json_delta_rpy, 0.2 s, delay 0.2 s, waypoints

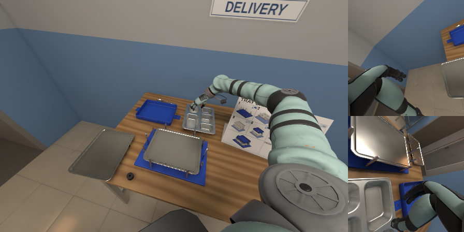R 563 -455 161, 29 -19 -94, 21 97 -14, 44, tips 13 11 105, 17 67 105, 4 67 105. L 466 311 469, 0 0 -100, -100 0 0, 81, tips 13 10 103, 18 -89 104, 3 -90 105. Base. Head -27 37. Camera 126 -40 615, 64 -36 -68, -45 -89 5

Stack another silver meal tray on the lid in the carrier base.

{"right": {"position": {"x": 5.0, "y": -18.0, "z": -1.9}, "rotation": {"roll": 1.9, "pitch": -1.8, "yaw": -8.5}, "grip": 0.54, "thumb": {"thumb_x": 0.2, "thumb_y": -0.2, "thumb_z": -0.1}, "index": {"index_x": 0.0, "index_y": 0.1, "index_z": 0.0}, "middle": {"middle_x": 0.0, "middle_y": 0.1, "middle_z": 0.0}}, "left": {"position": {"x": 0.0, "y": 0.5, "z": -0.1}}, "base": {"forward": 0.1, "left": -0.2, "turn_left": 0.1}}
